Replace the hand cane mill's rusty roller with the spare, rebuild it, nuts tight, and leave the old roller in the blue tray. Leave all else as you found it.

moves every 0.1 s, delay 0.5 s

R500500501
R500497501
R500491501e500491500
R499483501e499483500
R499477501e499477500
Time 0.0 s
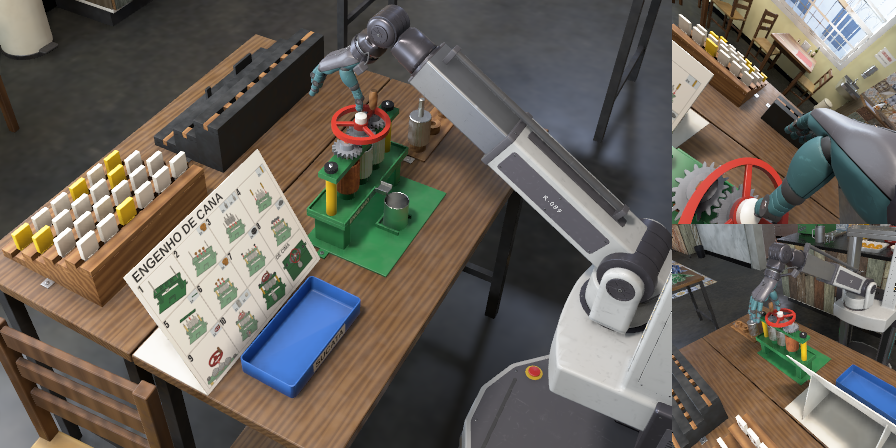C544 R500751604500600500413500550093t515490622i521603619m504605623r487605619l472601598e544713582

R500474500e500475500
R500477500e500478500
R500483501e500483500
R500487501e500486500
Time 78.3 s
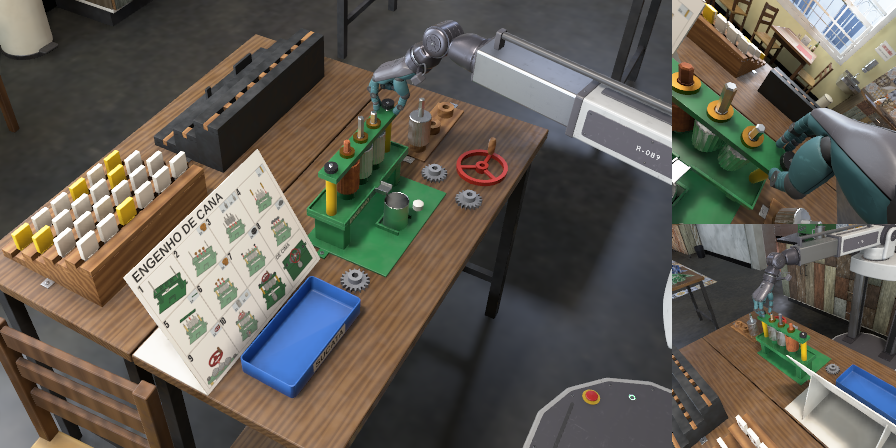C544 R526767619500600500412500548029t514526622i524570623m506570623r492531578l482532570e571718594

R485500462
R484501480
R492502504i499496500
R499502515i500499500m500494499
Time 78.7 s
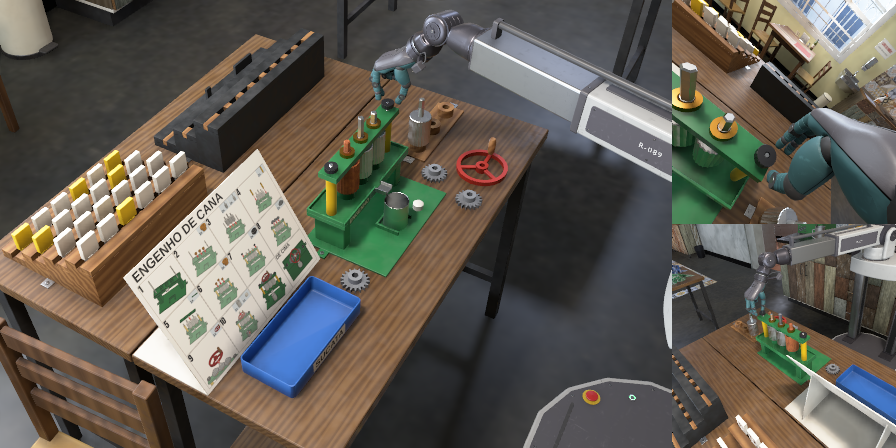C544 R533768629499600499412500548030t515525622i524569623m506570623r492531578l482532570e579718601

R503501513
R503500507m500499500
Rm500501500
hold
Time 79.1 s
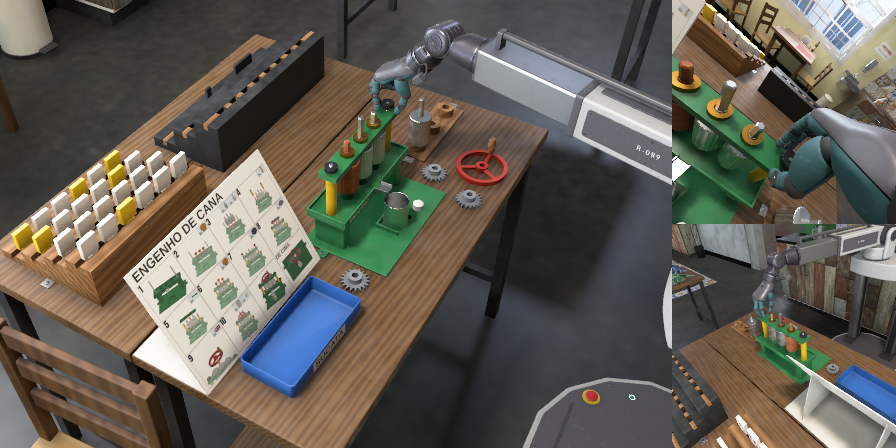C544 R529768620499600500412500548031t515526622i524570623m506572623r492531578l482532570e575719594

hold
hold
Rt500502500i500496500m500499500
Rt500506500i500493500m500496501
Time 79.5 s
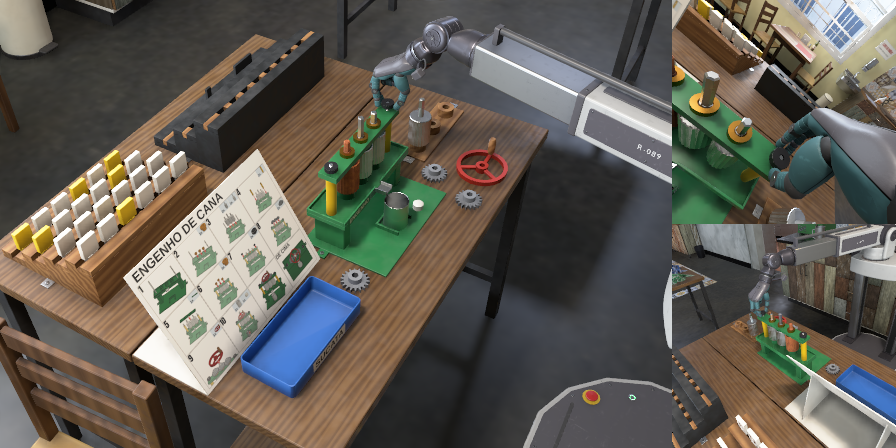C544 R530768624499600499412500548028t515526622i524569623m506569623r492531578l482532570e575719597

Ri500493499m500496500
Rt501501500i500498500m500495500
Rt501500499m500494500
Rt501504499i499497500m500499500
Rt501511497i499494499m500498499r500500499l501500499
Rt501516496i499492499m500496498r500499496l502499496
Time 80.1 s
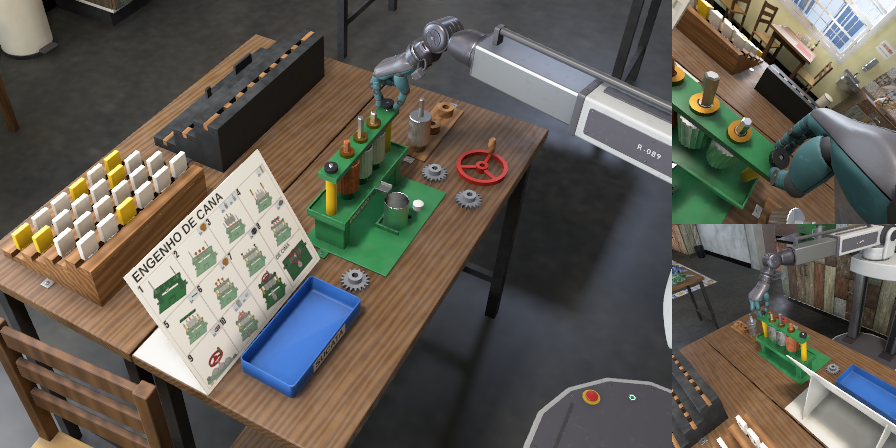C544 R530768624499600499412500548024t514528623i524566623m506566623r492531578l482532570e575719597

Rm500495498
Rr500499496l502499496
Rm500494497r500499496l502499496
Rr500499496l501499496
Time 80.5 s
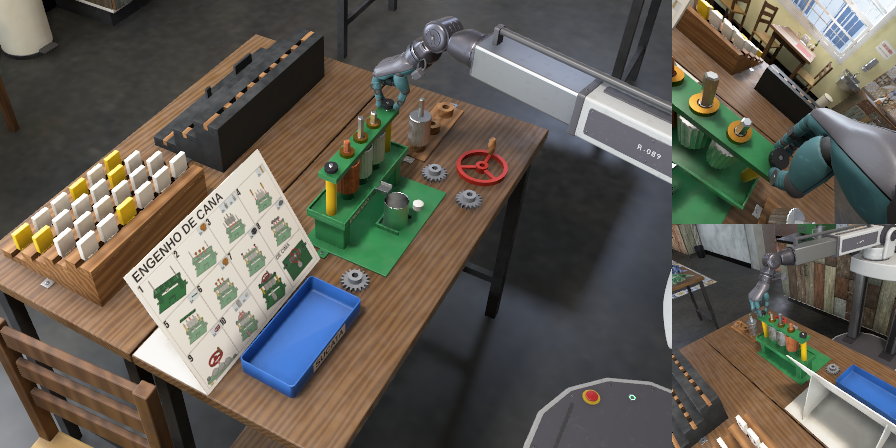C544 R530768624499600499412500548022t515528622i524566623m506565623r492531578l482532570e575719597

Ri498492498r500499496l501499496
Rt502515495r500499496l501500497
Rr500499496l501500497
R500498501r500499496
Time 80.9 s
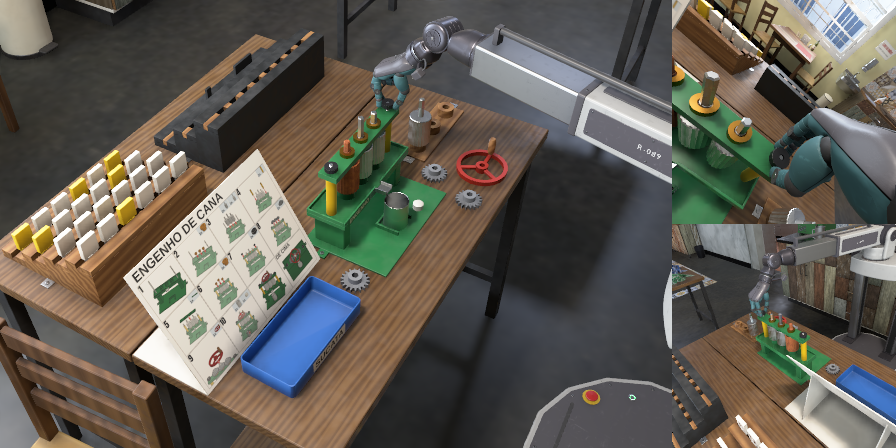C544 R530768624499600499412500548021t514529622i525565623m506565623r492530574l483531565e575719597

R500495501t502515495i498491498r500499496l500500498
R500492501m499493498r500500496l500501499
R500488500t502516495l500501499
R500486500i499490498l500501499
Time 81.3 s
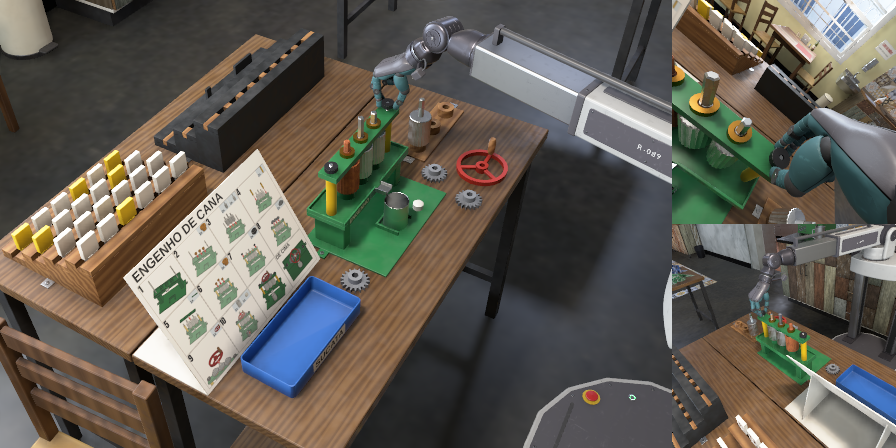C544 R530768624499600499412500548021t514529622i524565623m507565623r492529569l484530560e575719597

R500491501r500500497
R499497501m500493497
Rt502517495r500501498
hold
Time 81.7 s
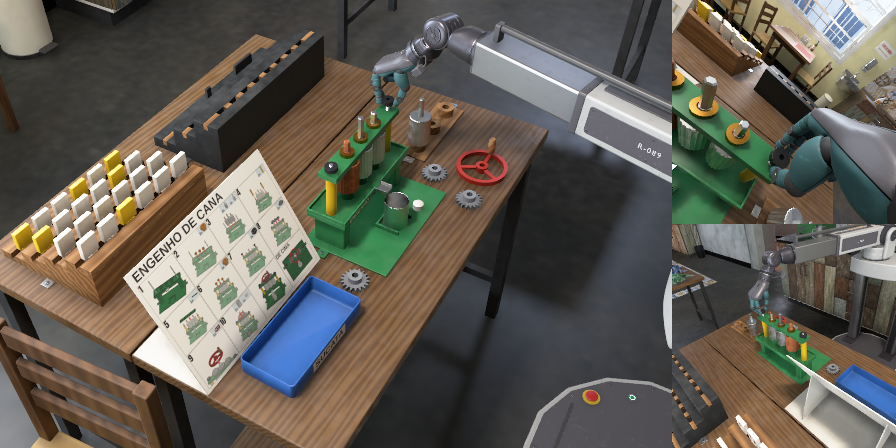C544 R530764624499600499412500548021t514529622i524566623m506564623r492528566l483530558e575716597

hold
hold
R509497495
R520495490
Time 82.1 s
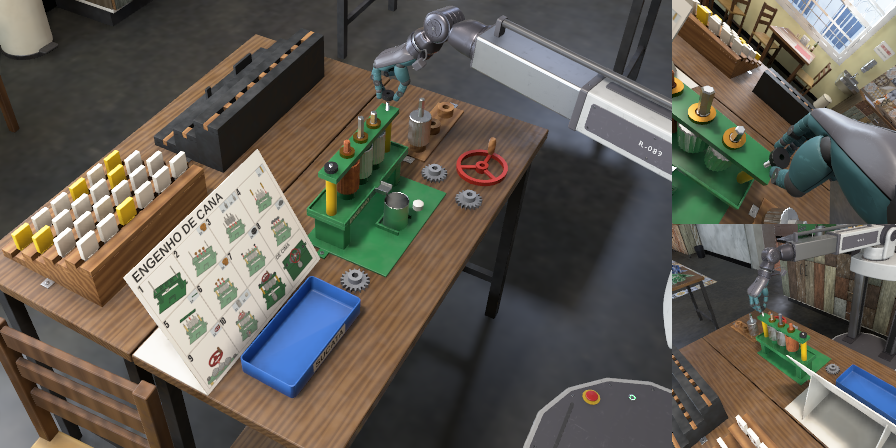C544 R530762624500600499412500548021t514529622i525565623m506564623r492528564l483531556e575714597

R527494486500501500500
R529496484500502499500
R525503486
R519511490500501500500
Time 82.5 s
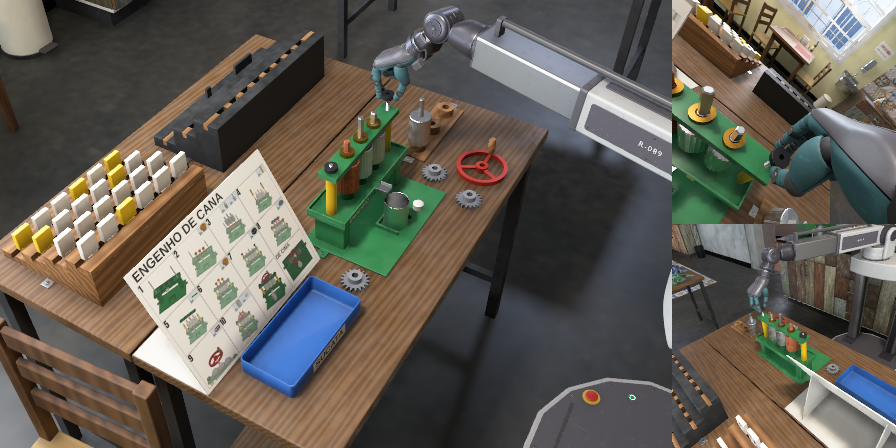C544 R531762623500600499412500548021t514529622i525565623m506564623r493529564l483531556e576713596

R513520493
R509528495
R509538496
R511546495
